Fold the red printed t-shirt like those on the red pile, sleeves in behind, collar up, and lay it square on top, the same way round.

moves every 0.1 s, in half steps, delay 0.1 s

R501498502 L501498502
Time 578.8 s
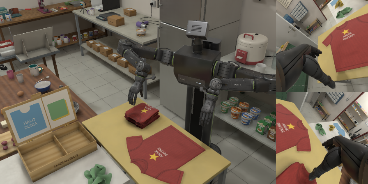C532 R486730599500600500445500416080t513490603i518589604m503590605r489590602l476588586e466679687 L580736553500600500555500584081t513510603i518411604m503410605r489410602l476412586e669689563

B502504501
B508514504
B515527509
B522538513
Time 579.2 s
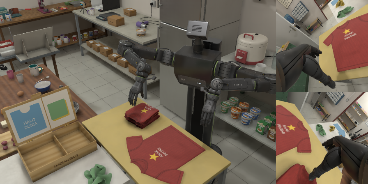C532 R488730595501600500446500416080t513490603i518589604m503590605r489590602l476588586e468679684 L582735550501600500554500584081t513510603i518411604m503410605r489410602l476412586e671689561

B526546515
B527549515
B526548515
B523542513
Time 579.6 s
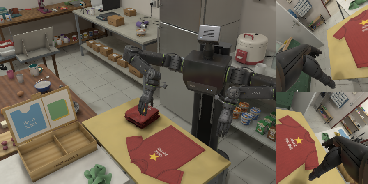C532 R504730568500600501450501414080t513490603i518589604m503590605r489590602l476588586e477678659 L600736527500600501550499587081t513510603i518411604m503410605r489410602l476412586e685689546

B518531510
B510518506
hold
hold
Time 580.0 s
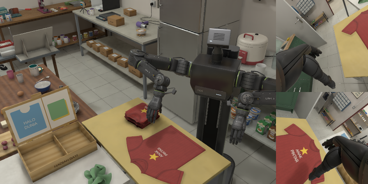C532 R513730554500600501452501412080t513490603i518589604m503590605r489590602l476588586e485679642 L610736516500600501548499588081t513510603i518411604m503410605r489410602l476412586e697689534

hold
hold
hold
hold
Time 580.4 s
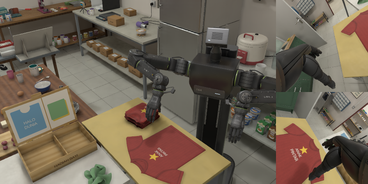C532 R512730556500600500452500412080t513490603i518589604m503590605r489590602l476588586e485679642 L609736517500600500548500588081t513510603i518411604m503410605r489410602l476412586e697689535

hold
hold
hold
R501500502 L501500502
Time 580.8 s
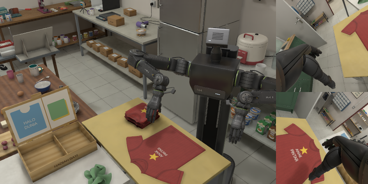C532 R512730556500600500452500412080t513490603i518589604m503590605r489590602l476588586e485679642 L609736517500600500548500588081t513510603i518411604m503410605r489410602l476412586e697689534

hold
hold
hold
R496504500500496500500t500504501i500496501m500496500r500496500l500497502 L492502511500506500500t500496501i500504501m500504500r500505500l500503502
R492508498500492500500t500510501i500490501m500490500r500490500l500493504 L485508519500514500500t500490501i500510501m500510500r500510500l500507504
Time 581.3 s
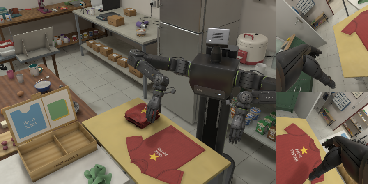C532 R512730555500600500452500412080t513490603i518589604m503590605r489590602l476588586e485679642 L609736517500600500548500588081t513510603i518411604m503410605r489410602l476412586e697689534

R487514493500490500500t500511501i500488501m500488500r500488500l500491504 L477512526500520500500t500489501i500512501m500512500r500512500l500509504
R485516492500488500500t500513500i500488500m500488500r500488500l501490504 L473514530500524500500t500487500i500512500m500512500r500512500l501510504
R484518491498486501500t500511500i500489500m500488500r500488500l501491503 L471516534500526500500t500489500i500511500m500512500r500512500l501509503
R482520492498484501500t500501500i500501500m500499500r500494500l500495501 L470516537500528500500t500499500i500499500m500501500r500506500l500505501
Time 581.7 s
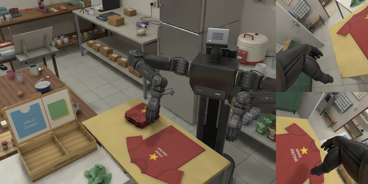C532 R511732554500600501457501410062t513502605i518576606m503577605r490577602l477578590e485680642 L606738520500600500556500583062t513498605i518424606m503423605r490423602l477422590e695689533

R481522490498484501500t500511500i500495500m500496500r500494500l500493500 L467518540500532500500t500489500i500505500m500504500r500506500l500507500
R480524488500482500500t500502500i500498500r500498500l500499500 L464518542501534502500t500498500i500502500r500502500l500502500
R480526488500480500500t500504500m500495500r500497500l500497500 L462522543501534502500t500496500m500505500r500503500l500503500
R477526487500480500500t500501500m500499500 L459522547501536502500t500499500m500501500l500501500
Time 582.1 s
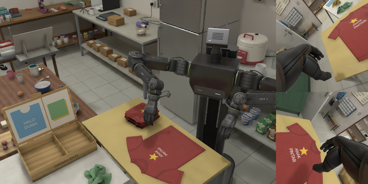C532 R507736552500600500466500406046t513511605i518570606m503571605r490569602l477570592e484683643 L600741527501600500570499571047t513489605i518430606m503429605r490431602l477430592e691690531

R477526487500480500500t501516497i500492499m500497499l500498500 L458524549500538500500t501484497i500508499m500503499e464496479
R476528485500478500500t500501500i500499500m500498500 L457524550500540500500t500499500i500501500m500502500
R474528485498478501500t500506499i500496499m500496499 L455524551500542500500t500494500i500504500m500504500
R474530485497478499500t499493501i500502500m500499500 L453526552501542502500t499507501i500498500m500501500
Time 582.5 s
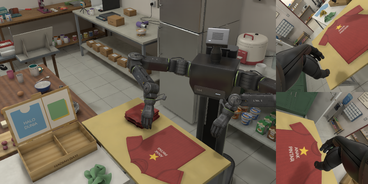C532 R503741550500600501478501403034t513519604i518565605m503568605r490567602l477569592e484685643 L593745534501600500584499554035t513481604i518435605m503432605r490433602l477431592e685690527

R474530485497476499500 L452528555501544502500
R474532485500476500500 L451528556501544502500m500499500
R473532483498476501500 L449528557501546502500
R473532483498476501500 L449528557501546502500e429504481
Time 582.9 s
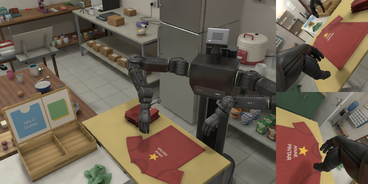C532 R498747546500600501493501400041t512513605i518567605m503566605r490567602l477569592e483689641 L583751544501600500596499528042t512487605i518433605m503433605r490433602l477431592e673691522

R473532483498476501500 L449528557501546502500
R473532483500474500500 L449528557500546500500
R473532483500474500500 L451528556500546500500
R473532483500476500500 L451528556501546502500
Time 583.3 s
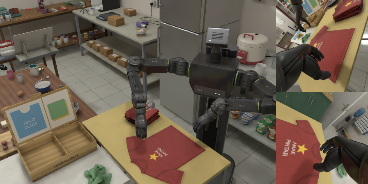C532 R494752543500600500506500400041t512512605i518567605m503566605r490567602l477569592e483690639 L575755553501600500600499505042t512488605i518433605m503433605r490433602l477431592e663692520

R475532484498476501500 L452526555501544502500
R475530484498476501500 L452526555501544502500
R475530484498476501500 L453526552499542503500e420502504
R475528484498478501500e505526470 L455526551499542503500
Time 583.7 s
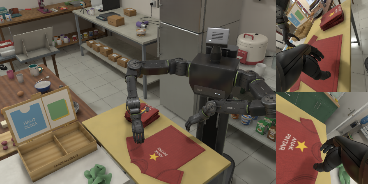C532 R489758540500600500521500402041t512512605i518567605m503567605r490567602l477569592e483695634 L567760562501600500598499478042t512488605i518433605m503433605r490433602l477431592e650693519

R476528485498478501500e504528466 L456524549501540502500
R477526487500480500500e506526465 L457522548501538502500
R479526486500480500500 L461522546501536502500
R482524487500482500500 L463520545500534500500
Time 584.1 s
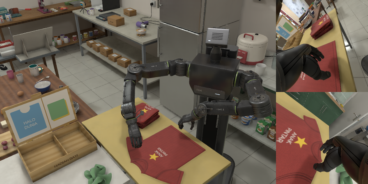C532 R484763537500600500534500406041t512512605i518567605m503567605r490567602l477569592e484699630 L559764571500600500589500455042t512488605i518433605m503433605r490433602l477431592e636693520

R482522487499482503500 L465518541500532500500
R483522489499484503500 L466518539501532502500
R485520490498484501500 L470518537501528502500
R487518489500486500500 L472516533499526503500
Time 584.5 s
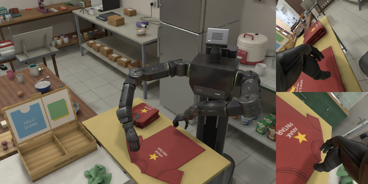C532 R480767535500600500544500410041t512512605i518567605m503566605r490567602l477569592e485704624 L552768578501600500579500438042t512488605i518433605m503433605r490433602l477431592e625694523

R488516490500486500500 L476514531498524501500
R490514494500488500500 L480512527500522500500
R494508497 L487508518
hold
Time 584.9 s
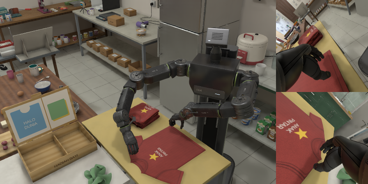C532 R478771533501600500551500414041t512512605i518567605m503566605r490567602l477569592e487707620 L547771583500600500568500427042t512488605i518433605m503433605r490433602l477431592e618699526

hold
hold
L503498501
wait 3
R505496502 L505498502
hold
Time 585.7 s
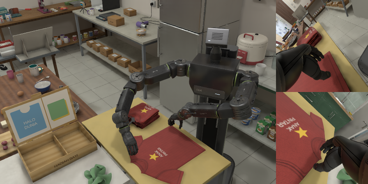C532 R477771533501600500552500415041t512512605i518567605m503567605r490567602l477569592e487708619 L546771584500600500566500425042t512488605i518433605m503433605r490433602l477431592e617700526

hold
hold
hold
R504508503 L502508504
R505518504 L503520505e492506502
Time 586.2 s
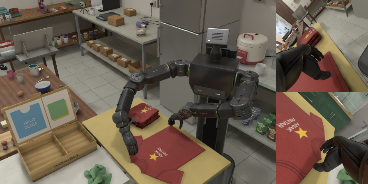C532 R478771533501600500552500415041t512512605i518567605m503567605r490567602l477569592e487708619 L546771584500600500567500425042t512488605i518433605m503433605r490433602l477431592e617700526

R504526507 L503528505
R504530507 L503530505
R504530507 L503530505
R505526504 L505528504
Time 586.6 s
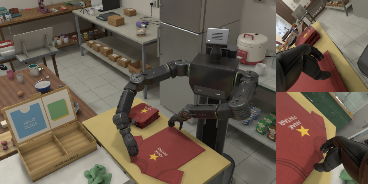C532 R478775534501600500552500415041t512512605i518567605m503566605r490567602l477569592e487710619 L546775584501600500566500425042t512488605i518433605m503433605r490433602l477431592e616701527

R505522504 L505524504
R505520504 L505520504
R503516505 L502516504
R502512504 L502514504
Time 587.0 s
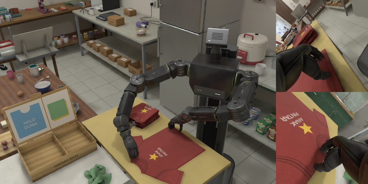C532 R478780534501600500552500415041t512512605i518567605m503567605r490567602l477569592e488712619 L547780585501600500567500425042t512488605i518433605m503433605r490433602l477431592e615704528

R504508503
R504504503 L504506503
R504502503
hold
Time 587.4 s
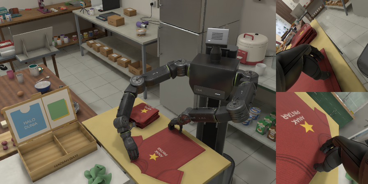C532 R478782535501600500552500415041t512512605i518567605m503566605r490567602l477569592e488714619 L547782585500600500566500425042t512488605i518433605m503433605r490433602l477431592e615706528

L503500501
R503498501
Rt501499500
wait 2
R503502501 L503502501
R503504501 L503506501
R503504501 Lt501501500
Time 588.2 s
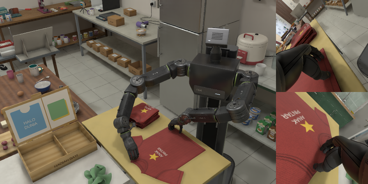C532 R478782535501600500552500415042t513512605i518567605m503566605r490567602l477569592e488714619 L547782585500600500567500425042t512488605i518433605m503433605r490433602l477431592e615706528

hold
hold
Rt500505500i500495500m500496501r500495500l500495500 Lt500495500i500505500m500505500r500505500l500505500
hold
Ri500495500m500495500r500495500l500495500 Li500505500r500505500l500505500
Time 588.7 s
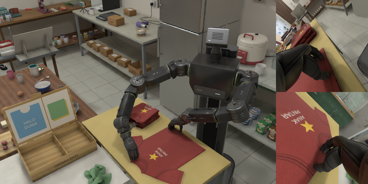C532 R478782535500600500552500415041t513512605i518566605m503566605r490566602l477568592e488714619 L547782585500600500567500425041t512488605i518434605m503434605r490434602l477432592e615706528

Rt500505500i500495500m500495500r500495500l500495500 Lt501495500i500505500m500504500r500505500l500505500
Ri500495500m500495500r500495500l500495500 Li500505500m500504500r500505500l500505500
Rt500505500i500495500m500495500r500495500l500495500 Lt500495500i500505500m500504500r500505500l500505500
Rt500505500i500495500m500495500r500495500l500495500 Lt500495500i500505500m500504500r500505500l500505500
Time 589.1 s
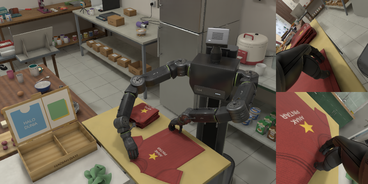C532 R478782535500600500552500415031t513516605i518560605m503560605r490559602l477561592e488714619 L547782585500600500567500425033t512485605i517439605m503440605r490441602l477439592e615706528

Rt500506500i500495500m500495500r500495500l500495500 Lt500494500i500505500m500504501r500505500l500505500
Rt500506500i500495500m500495500r500494500l500495500 Lt501494499i500505500m500504500r500505500l500505500
Rt500507500i500495500m500495500r500494500l500495500 Lt501493499i500505500m500505500r500505500l500505500
Rt500507500i500495500m500495500r500494500l500495500 Lt501494500i500505500m500505500r500506500l500505500
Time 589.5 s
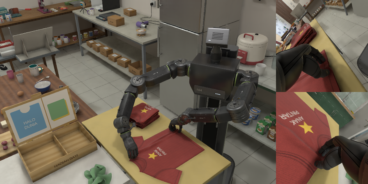C532 R478782535500600500552500415021t513520605i518555605m503554605r490553602l477555592e488714619 L547782585500600500567500425024t512481605i517445605m503445605r490446602l477445592e615706528

Rt500507499i500494500m500495500r500494500l500495500 Lt500495500i500505500m500504500r500506500l500505500
Rt500508499i500494500m500495500r500494500l500495500 Lt500496500i500505500m500505500r500506500l500505500
Rt500507500i500494500m500495500r500494500l500494500 Lt500494500i500506500m500505500r500506500l500505500
Rt500506500i500494500m500495500r500494500l500494500 Lt500494500i500506500m500504500r500506499l500505500
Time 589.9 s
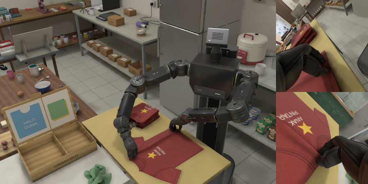C532 R478782535500600500552500415007t513528605i518548606m503547605r490545603l476548592e488714618 L547782585500600500567500425012t513476605i517451606m503451605r489454603l476452592e615706528

Rt500506500i500493499m500495500r500494499l501494500 Lt500494500i500506500m500505500r500506499l500505500
Rt500508499i500493498m500494499l501495500 Lt500493499i500506499m500505500r500505500l501505500
Rt500505499i500493498m500494499 Lt500492499i500507498m500505500r500504500l501504500
Rt500512496i499493497m500497498 Lt500497499m500505500
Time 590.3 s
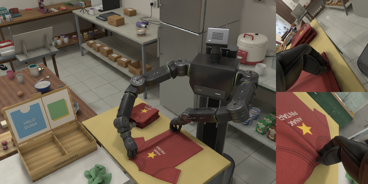C532 R478782535500600500552500415002t513530606i518544606m503544606r489539602l477541592e488714618 L547782585500600500567500425005t512473605i518456606m503456605r489459603l476458592e615706528

Rt502526489i498485494m501493496 Lm500506499
Rt504537480i497479490m501490494 Lt502481494i499508497m500504498
Rt505539477i498477488m501488494 Lt504468486i498515493m501506495
Lt506459478i498520490m501509494
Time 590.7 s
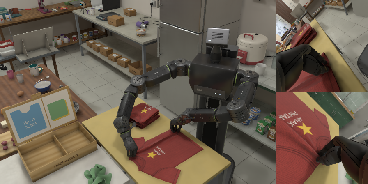C532 R478782535500600500552500415000t512531605i517543606m504543606r489538602l477540592e488714619 L547782586500600500566500425003t512474605i518458605m503459606r489461603l477460592e615706528

hold
hold
Li498521489
hold
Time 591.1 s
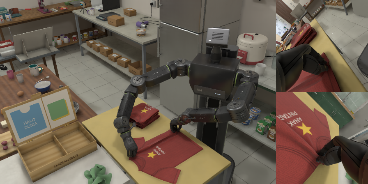C532 R478782535500600500552500415000t512531605i518543606m503543606r489538602l477540592e488714619 L547782585500600500567500425001t513471605i518457606m507457605r489461603l477460592e615706528

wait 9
R503498501 L504498503
R503490501 L504490503
R503480501e497484499 L503482501
R503470501 L503472501
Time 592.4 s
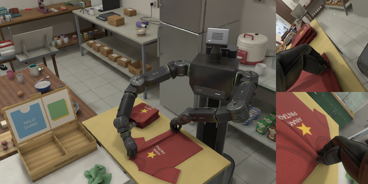C532 R478781535501600500552500415000t512531605i518543606m503542606r489538602l477540592e488714619 L547781585501600500566500425001t513471605i518457606m507457606r489461603l477460592e615706528

R503462501 L505464502
R504458500 L505460502
R504456500 L505458502e506474494
R504454500 L503456501
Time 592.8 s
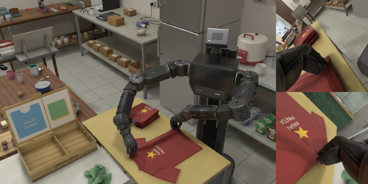C532 R478775535500600500552500415000t512531605i518543606m503542606r489538602l477540592e487710620 L547775585500600500566500425001t513471605i518457606m507457606r489461603l477460592e616703527

R504452500 L504454500
R502452499 L504452500
R502452499 L504452500
R503452501 L503454501
